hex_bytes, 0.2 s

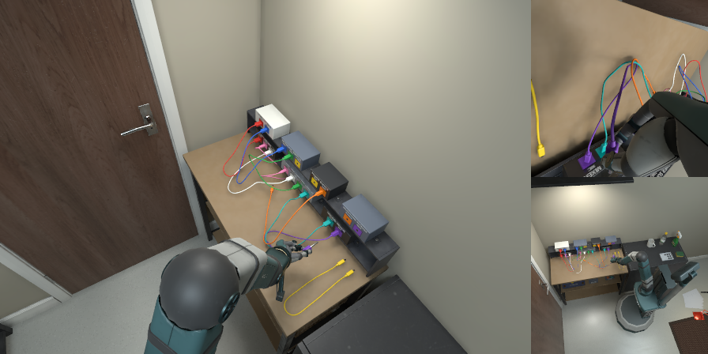R 146 839 419, 87 40 28, -47 50 73, 2, tips 15 34 125, 16 57 125, 7 45 63. Base. Camera 977, 2 76 65, 100 -3 0

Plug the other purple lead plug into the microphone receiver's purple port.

6F96ED97385C86A736FFF80D8337D780B7D57E0800800800800800800
